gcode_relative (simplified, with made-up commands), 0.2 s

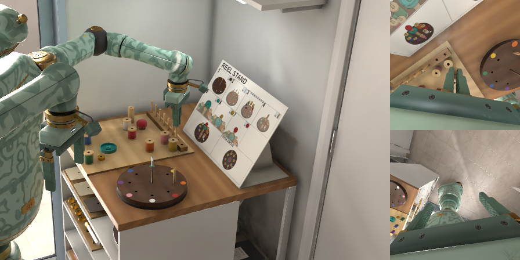R 375 -167 366, 0 0 -100, 0 -100 0, 110. L 360 570 133, 1 1 -100, 0 -100 -1, 7. Base. Camera 980 -1145 1086, -27 84 -47, 94 33 5

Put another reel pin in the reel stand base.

T2 G91 G1 X12.2 Y-42.9 Z4.6 A0.0 B0.0 C0.0 S0.0
